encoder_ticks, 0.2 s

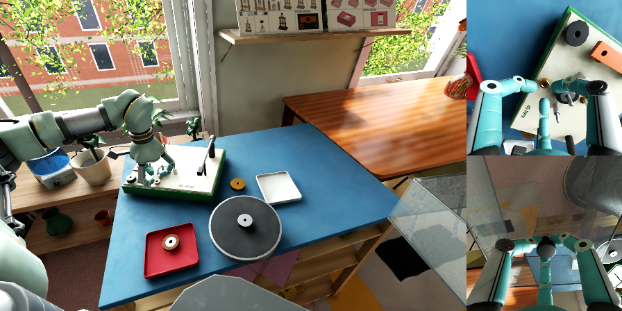R joints 126 59 -94 107 -119 142 86, 398 -332 302, 0 0 -100, 0 100 0, 15, tips 0 -13 144, 14 10 144, -13 10 145. L joints 92 74 -92 102 -125 109 67, 435 455 71, -1 0 -100, 29 96 0, 26, tips 0 21 132, 18 -10 132, -19 -11 133. Torso joints 250. Base. Head 24 38. Camera 104 35 533, 72 32 -62, 41 -91 0
3483,2725,976,3265,690,3662,3029,15,0,-13,144,14,10,144,-13,10,145,3090,2884,1000,3204,629,3285,2806,26,0,21,132,18,-10,132,-19,-11,133,250,0,0,2048,2321,2481

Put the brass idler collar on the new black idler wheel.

3486,2724,975,3264,690,3665,3027,41,3,15,125,-32,-15,82,32,-14,91,3084,2886,1001,3207,630,3277,2810,27,0,22,133,18,-10,132,-19,-10,132,250,0,0,2048,2320,2481
